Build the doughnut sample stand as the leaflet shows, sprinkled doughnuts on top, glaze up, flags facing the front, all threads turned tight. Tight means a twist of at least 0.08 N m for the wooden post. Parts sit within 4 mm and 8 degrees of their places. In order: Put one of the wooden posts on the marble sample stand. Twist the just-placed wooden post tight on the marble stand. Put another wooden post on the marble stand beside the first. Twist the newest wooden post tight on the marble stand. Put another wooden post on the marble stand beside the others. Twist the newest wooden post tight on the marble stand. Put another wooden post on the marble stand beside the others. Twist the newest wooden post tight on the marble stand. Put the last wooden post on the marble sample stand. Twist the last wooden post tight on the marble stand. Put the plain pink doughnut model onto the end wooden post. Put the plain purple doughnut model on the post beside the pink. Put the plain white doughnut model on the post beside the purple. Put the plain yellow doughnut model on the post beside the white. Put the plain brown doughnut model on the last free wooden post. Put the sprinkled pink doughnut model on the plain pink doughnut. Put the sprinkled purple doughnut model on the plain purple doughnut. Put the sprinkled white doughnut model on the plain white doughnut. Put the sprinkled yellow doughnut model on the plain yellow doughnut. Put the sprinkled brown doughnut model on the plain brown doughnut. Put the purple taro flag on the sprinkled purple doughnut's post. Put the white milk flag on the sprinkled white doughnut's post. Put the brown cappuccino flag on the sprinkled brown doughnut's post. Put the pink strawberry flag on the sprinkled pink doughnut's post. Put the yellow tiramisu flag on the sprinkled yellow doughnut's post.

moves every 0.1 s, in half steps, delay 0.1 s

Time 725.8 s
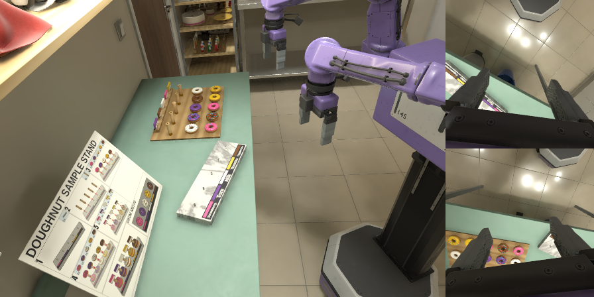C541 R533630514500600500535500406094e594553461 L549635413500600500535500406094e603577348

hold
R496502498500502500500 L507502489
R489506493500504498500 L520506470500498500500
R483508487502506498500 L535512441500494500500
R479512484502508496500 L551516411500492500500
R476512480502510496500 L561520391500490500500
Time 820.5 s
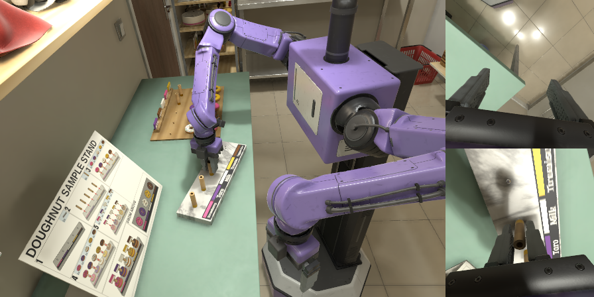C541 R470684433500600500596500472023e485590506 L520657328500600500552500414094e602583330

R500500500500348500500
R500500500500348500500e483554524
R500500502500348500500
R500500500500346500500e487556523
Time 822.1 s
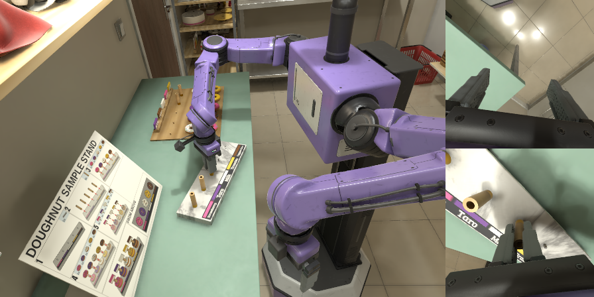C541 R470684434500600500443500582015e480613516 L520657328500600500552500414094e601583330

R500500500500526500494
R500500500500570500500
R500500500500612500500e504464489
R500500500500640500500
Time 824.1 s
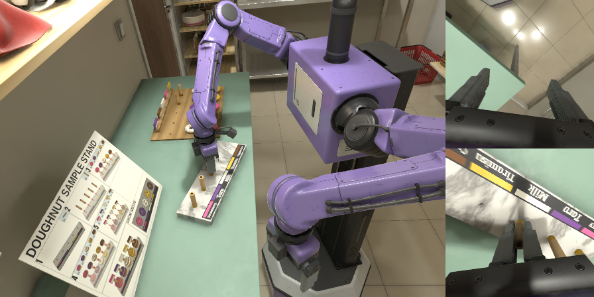C541 R470684434500600500523500403016e491581499 L520657328500600500552500414094e601583330

R500502500500652500500
R500502500500652500500
R500500500500628500500e538474452
R500500500502584500500
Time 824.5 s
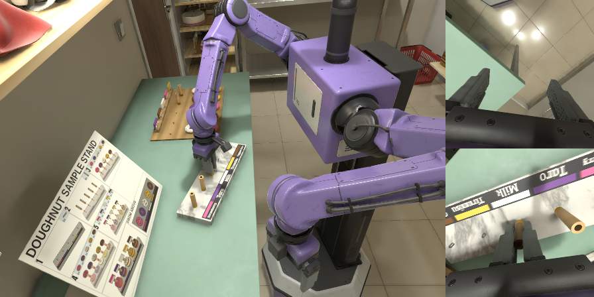C541 R470684434500600500444500417016e498574491 L520657328500600500552500414094e602583330

hold
hold
hold
hold
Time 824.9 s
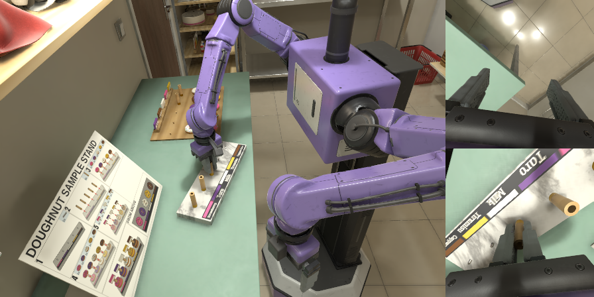C541 R470684434500600500424500435015e501572487 L520657328500600500552500414094e602583330

R500500500500500500510
R500500500500500500507
hold
hold
R500500500500492500500
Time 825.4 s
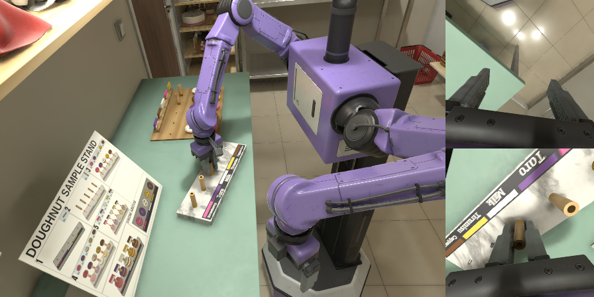C541 R470684434500600500424500435022e501572487 L520657328500600500552500414094e602583330

R500500500500454500500
R500500500500408500500e471520533
R500500500500370500500
R498500502500354500500e453538554
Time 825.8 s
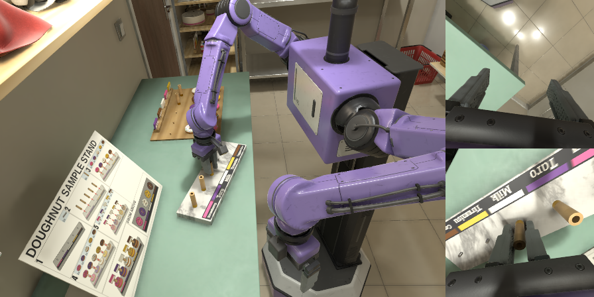C541 R470684433500600500445500417022e499573489 L520657328500600500552500414094e602583330

R498500502500348500500
R498500500500348500500
R500500500500348500500e460548550
R500500500500348500500
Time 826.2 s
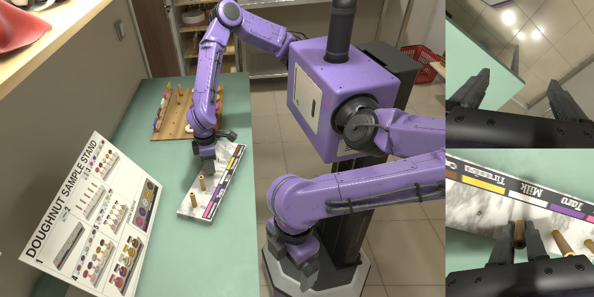C541 R470684434500600500524500403022e492579497 L520657328500600500552500414094e602583330

R500500500500348500500
R498500500500348500500e468554542
R500500500500348500500
R500500500500348500500
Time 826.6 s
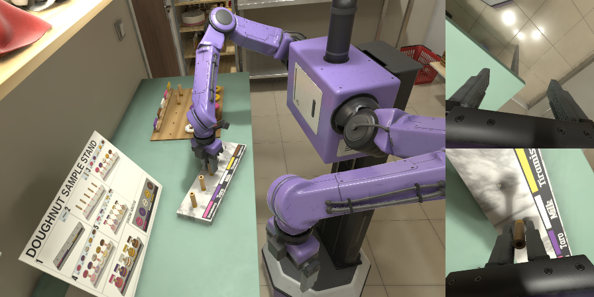C541 R470684433500600500588500452022e487587504 L520657328500600500552500414094e602583330

R500502500500346500500e478554532
R500502500500346500500
R500500500500346500500e482558529
R498500500500348500500
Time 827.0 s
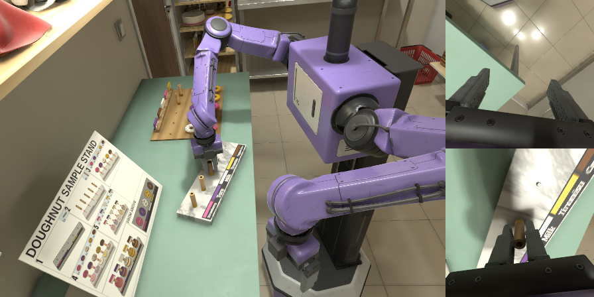C541 R470684433500600500594500534022e483595509 L520657328500600500552500414094e602583330

R500500500500348500500
R500500502500348500500e490548519
R500500500500348500500
R500500500500346500500e492554518
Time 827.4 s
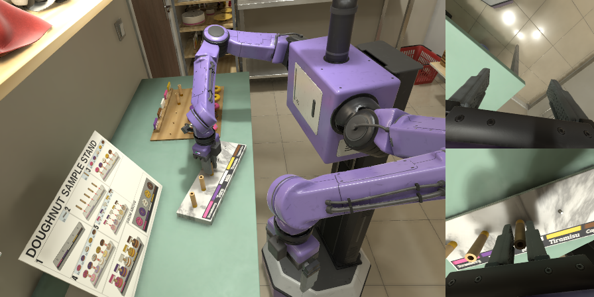C541 R470684433500600500538500592022e481603512 L520657328500600500552500414094e602583330

R498500500500346500500
R500500500500354500500e495548515
R500500500500394500500
R500500500500440500500
